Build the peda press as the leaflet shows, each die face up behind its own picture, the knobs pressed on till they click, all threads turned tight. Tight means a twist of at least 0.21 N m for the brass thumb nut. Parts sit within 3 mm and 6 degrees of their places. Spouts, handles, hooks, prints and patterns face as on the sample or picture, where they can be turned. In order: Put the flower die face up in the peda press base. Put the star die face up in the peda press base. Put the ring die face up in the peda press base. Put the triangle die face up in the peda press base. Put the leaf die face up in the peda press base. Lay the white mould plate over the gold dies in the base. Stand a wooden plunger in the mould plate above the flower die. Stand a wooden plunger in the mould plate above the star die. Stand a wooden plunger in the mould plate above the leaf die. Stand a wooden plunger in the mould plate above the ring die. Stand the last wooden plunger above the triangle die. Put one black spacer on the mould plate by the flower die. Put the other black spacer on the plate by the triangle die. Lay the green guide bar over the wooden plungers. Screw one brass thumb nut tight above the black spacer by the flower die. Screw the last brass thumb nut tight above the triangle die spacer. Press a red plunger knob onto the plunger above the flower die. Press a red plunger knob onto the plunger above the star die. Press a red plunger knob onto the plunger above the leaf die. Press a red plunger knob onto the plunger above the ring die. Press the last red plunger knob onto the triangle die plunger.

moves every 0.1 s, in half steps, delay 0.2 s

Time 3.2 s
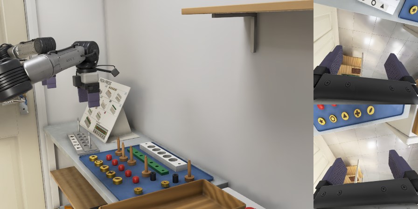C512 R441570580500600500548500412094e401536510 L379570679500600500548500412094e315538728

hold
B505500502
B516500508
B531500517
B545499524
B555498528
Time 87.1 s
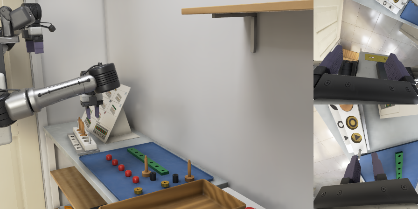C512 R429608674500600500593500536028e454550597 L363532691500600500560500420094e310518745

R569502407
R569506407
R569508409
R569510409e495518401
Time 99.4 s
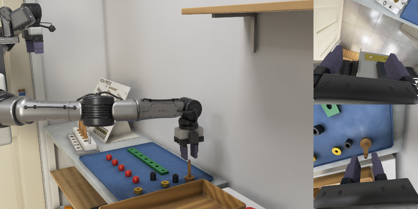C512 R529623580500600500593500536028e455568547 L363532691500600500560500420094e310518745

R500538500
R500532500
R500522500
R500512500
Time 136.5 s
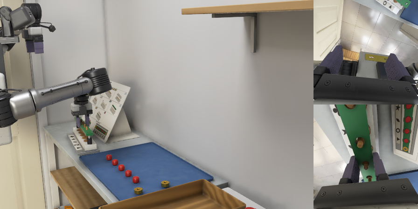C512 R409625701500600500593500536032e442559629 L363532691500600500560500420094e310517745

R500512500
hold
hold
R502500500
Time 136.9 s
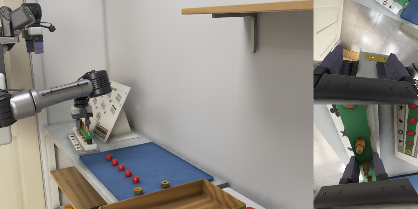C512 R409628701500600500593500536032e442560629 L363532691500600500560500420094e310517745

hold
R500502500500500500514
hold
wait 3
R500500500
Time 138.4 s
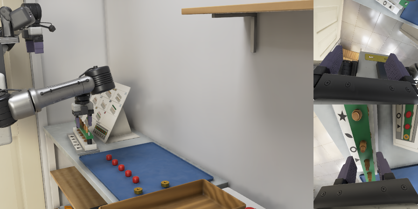C512 R414621688500600501592500540046e448555617 L363532691500600500560500420094e310517745

R544494395500492502500e534490390
R544498395500492502500
R546500395498492500500
R546504395498492500500
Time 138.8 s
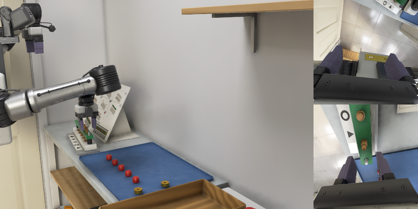C512 R423619666499600501589500545046e455552594 L363532691500600500560500420094e310517745

R548504395500494500500e507508378
R548506397500494500500e499508380
R550506397498492500500e491512381
R550508397498492500500e483518382
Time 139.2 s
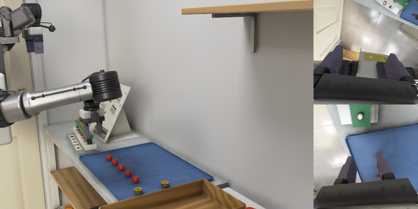C512 R433620644500600501587500549046e457554568 L363532691500600500560500420094e310517745

R550510399498492500500e477522382
R552510400500492500500e466524383
R554512400500492500500e460528391
R554514400498492498500e455530398
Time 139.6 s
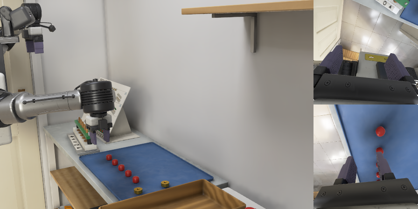C512 R444622622499600500584500555046e452558542 L363532691500600500560500420094e310517745

R554514400498492498500e451530406
R555516402500492500500e446534412
R557516404500494500500e446530422
R557518404498492500500e447528430
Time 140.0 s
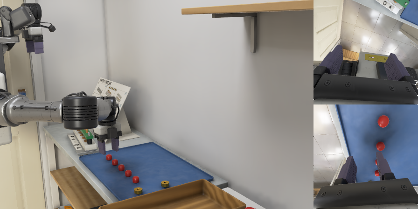C512 R455625601500600501580500560046e441565521 L363532691500600500560500420094e310517745

R557518404500492500500
R557522404500492500500
R559524406498492498500
R559526410498492498500
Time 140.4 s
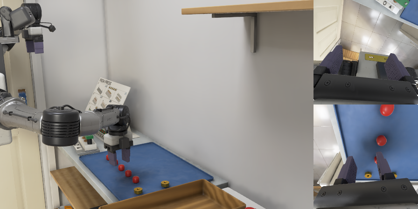C512 R467629580499600501577500564046e430571508 L363532691500600500560500420094e310517745

R556528414500494498500
R547530427500494500500
R536530445
R522524468
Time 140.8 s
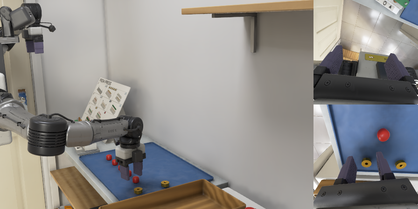C512 R479635562500600500573500568046e424574503 L363532691500600500560500420094e310517745

R513518485500498498500
R504510496
R500504500
hold
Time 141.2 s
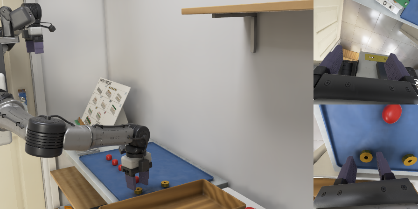C512 R482639557500600500572500569046e424574503 L363532691500600500560500420094e310517745

R500500500
R500502500
R502512500
R502520500
R500522500
R500520500
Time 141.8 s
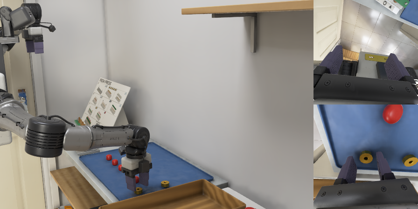C512 R482641557500600500572500569046e425574503 L363532691500600500560500420094e310517745

R500512500
hold
hold
R500500500500500500460
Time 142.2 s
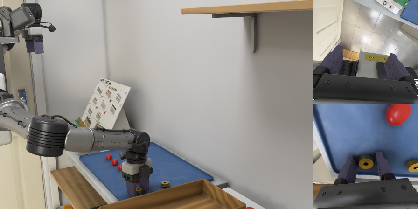C512 R482644557500600500572500569046e425574504 L363532691500600500560500420094e310517745

R500500500500500500460
R500500500500500500460
hold
R500500500500500500460
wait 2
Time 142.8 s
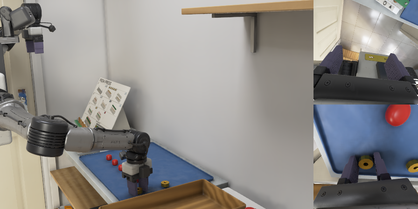C512 R482644557500600500572500569029e425574504 L363532691500600500560500420094e310517745

hold
R500498502
R498488504
R495474512
R483464535
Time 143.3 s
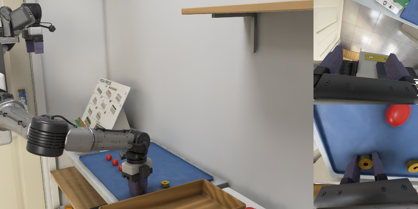C512 R482643558500600500572500569028e425574503 L363532691500600500560500420094e310517745

R469460562
R460460583500498500500
R455462593
R453466599500496502500e543478541 Le500500500
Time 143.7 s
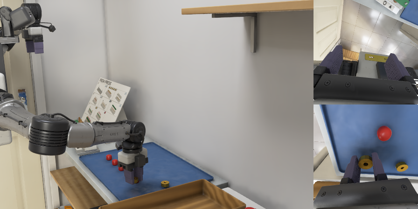C512 R476635569500600500572500569028e428573505 L363532691500600500560500420094e310517745

R452470601e548472550
R452470601500498500500e550470558
R451476599500498500500e550474562
R450476601e551470572
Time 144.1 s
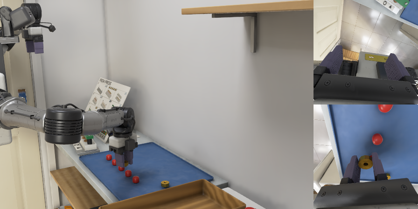C512 R466628591500600500571500571028e437568516 L363532691500600500560500420094e310517745

R450476601502496502500e550468582
R452476603e548466588
R452480601500498500500e543466591
R450480601500498500500
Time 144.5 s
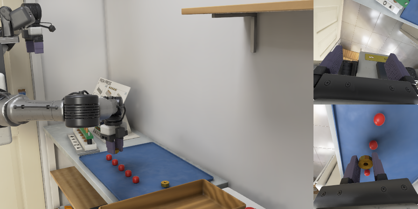C512 R456623612500600500569500572028e448561532 L363532691500600500560500420094e310517745

R450480603
R452480603502496500500
R452482601e520474610
R450482601500498500500e514476611
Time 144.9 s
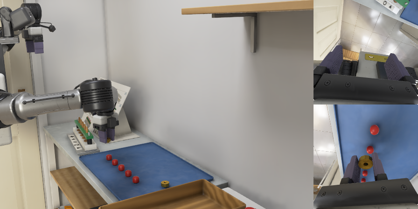C512 R445619634500600500568500573028e455555555 L363532691500600500560500420094e310518745

R450482603500498500500e506478615
R450486603500496500500e497480616
R450484603
R450486601502498500500
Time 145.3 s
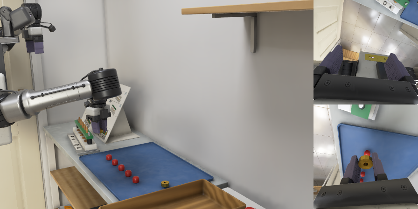C512 R435616656500600499566500575028e457550579 L363532691500600500560500420094e310517745

R450486603502498500500
R450488603500496500500e472494606
R450488603e464494606
R450490601e458498603
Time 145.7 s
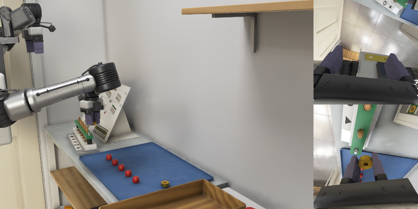C512 R424613677500600500565500576028e452549603 L363532691500600500560500420094e310517745

R450492601502498500500e455502597
R450492603502496500500e449508596
R450494605e441508594
R450498603500498500500
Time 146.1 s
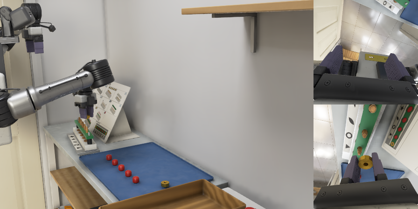C512 R413611699500600500563500577028e442549625 L363532691500600500560500420094e310517745

R452500603
R452504601502498500500
R455508595502496500500e418524580
R462516579
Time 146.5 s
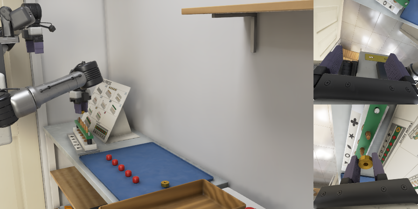C512 R403611721499600499562501578028e427554644 L363532691500600500560500420094e310517745

R471522562502498498500
R485524537
R497520518
R504512504
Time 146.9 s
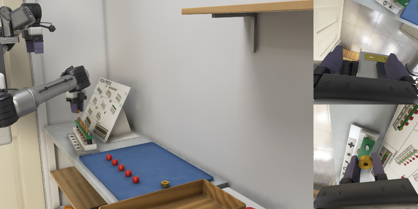C512 R396615735500600500561500579028e414560655 L363532691500600500560500420094e310517745

hold
hold
hold
R500510500
R500520500
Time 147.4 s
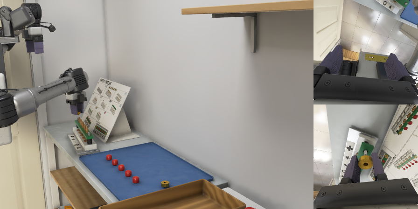C512 R396616735500600500561500579028e413561656 L363532691500600500560500420094e310517745

R500522500
R500516500
R500514500
R500512500
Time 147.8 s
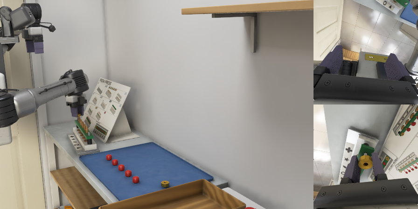C512 R396620735500600500561500579028e413563656 L363532691500600500560500420094e310517745

R500512500
R500510500500506500500
R500506500500544500500e498498502
R500502500500584500500
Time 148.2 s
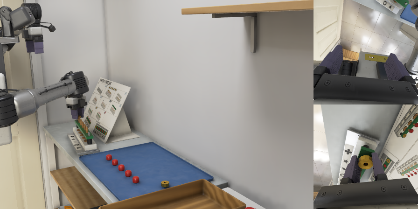C512 R396623735500600500562500578028e413565656 L363532691500600500560500420094e310517745

R500502500500602500500e496488502
R500502500500606500500
R500502500500608500500
R500502500500608500500e496490500
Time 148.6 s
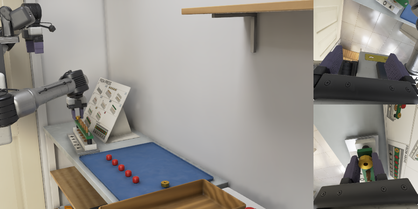C512 R396623735500600500598500522028e413563656 L363532691500600500560500420094e310517745

R500502500500606500500
R500502500500606500500e494488502
R500502500500608500500
R500502500500608500500
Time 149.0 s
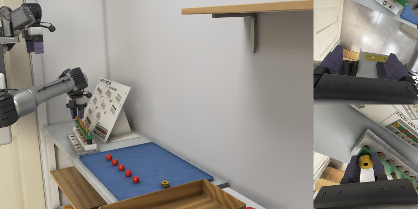C512 R396623735500600500584500447028e412560657 L363532691500600500560500420094e310517745

R500502500500606500500e494490502
R500502500500606500500
R500502500500608500500
R500502500500608500500
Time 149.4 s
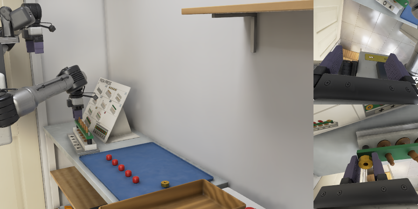C512 R396623735500600500522500402028e410558657 L363532691500600500560500420094e310518745

R500502500500606500500
R500502500500606500500
R500502500500606500500
R500502500500600500500
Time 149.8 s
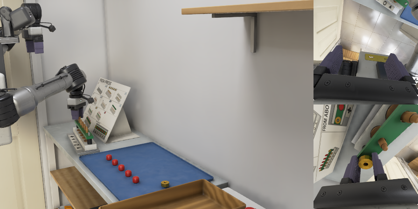C512 R396623735500600500447500415028e410557657 L363532691500600500560500420094e310517745

R500502500500564500500
R500502500500524500500
hold
hold
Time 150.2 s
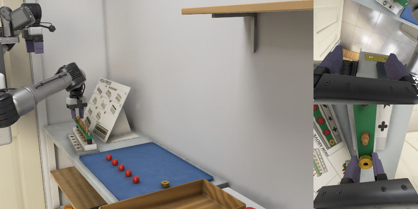C512 R396623735500600500413500450028e409557657 L363532691500600500560500420094e310517745

R500502500500500500510
R500502500500500500508
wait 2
R500500500500474500500e498496500
R500500500500430500500
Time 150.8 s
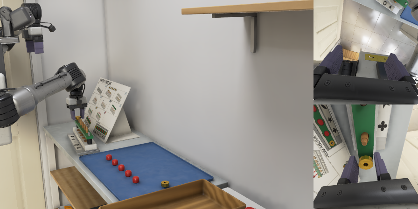C512 R396623735500600500413500450036e409557657 L363532691500600500560500420094e310518745

R500500500500398500500
R500500500500388500500e508514499
R500498500500388500500
R500500500500388500500
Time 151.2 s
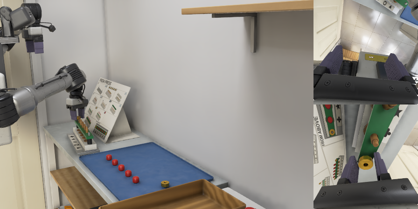C512 R396623735500600500451500413036e410558657 L363532691500600500560500420094e310517745

R500500500500388500500e504510500
R500500500500388500500
R500500500500386500500
R502500500500386500500e504510500
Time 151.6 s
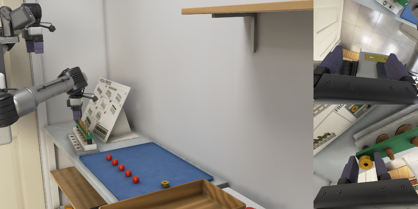C512 R396623735500600500530500405036e412561657 L363532691500600500560500420094e310517745

R502498500500386500500
R500500502500388500500
R498500500500388500500e502506500
R500500500500386500500
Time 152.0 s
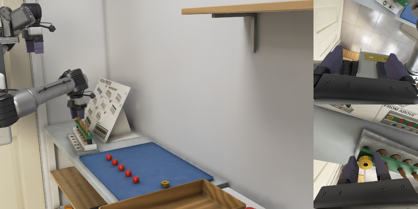C512 R396623735500600500591500458036e413564657 L363532691500600500560500420094e310517745

R500498500500386500500
R500500500500388500500e502508500
R500500500500388500500
R500500500500386500500
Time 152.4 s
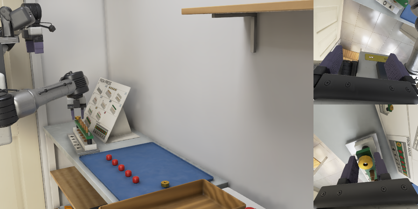C512 R396623735500600500592500539036e413565656 L363532691500600500560500420094e310517745

R500500500500388500500e500504502
R500500500500388500500
R500500502500386500500
R500500500500386500500e500506502
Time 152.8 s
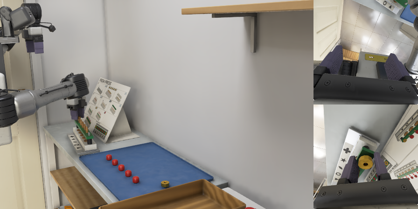C512 R396623735500600500534500594036e413566656 L363532691500600500560500420094e310517745

R500500500500388500500
R500498500500388500500
R500500500500386500500e502504496
R500500500502386500500
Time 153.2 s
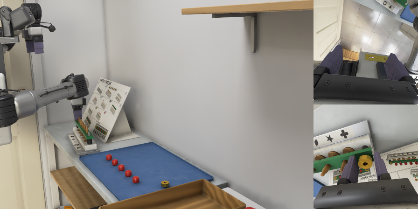C512 R396623736500600500454500589036e413568656 L363532691500600500560500420094e310517745

R502500500500388500500
R502500500500388500500e500502500
R500500500500412500500
R500500500500456500500
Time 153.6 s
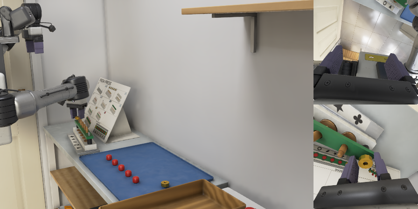C512 R396623736500600500403500526036e414569656 L363532691500600500560500420094e310517745

hold
R500500500500498500500
hold
hold
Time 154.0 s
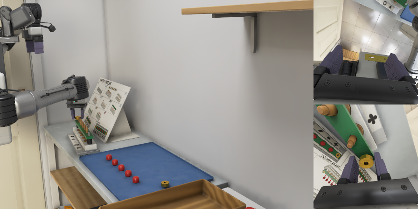C512 R396623736500600500400500496036e414569656 L363532691500600500560500420094e310517745

R500500500500502500464
hold
R500500500500500500500
hold
hold
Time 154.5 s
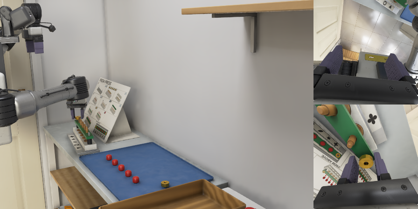C512 R396623736500600500400500496032e414569656 L363532691500600500560500420094e310517745

hold
R500500500500524500500
R500500500500568500500
R500500500500600500500e500494498
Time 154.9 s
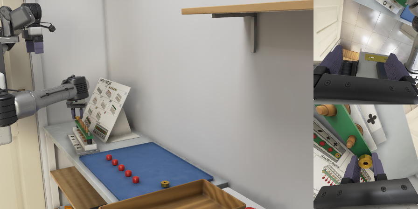C512 R396623736500600500400500497028e414569656 L363532691500600500560500420094e310517745

R500500500500612500500
R500500500500614500500
R500500500500612500500e498490502
R500500500500612500500
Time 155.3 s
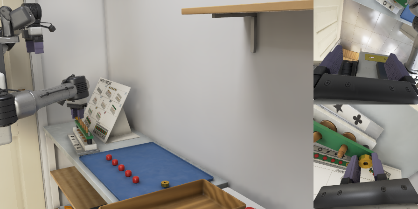C512 R396623736500600500423500564028e414569656 L363532691500600500560500420094e310517745

R500500502500614500500
R500500502500614500500e496492504
R498500502500614500500
R498500502500612500500
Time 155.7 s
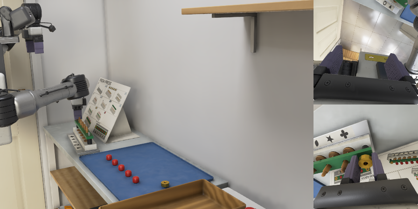C512 R396623735500600500495500600028e414567656 L363532691500600500560500420094e310517745

R500500502500612500500
R500500504500612500500e494492504
R500500504500614500500
R500500504500614500500
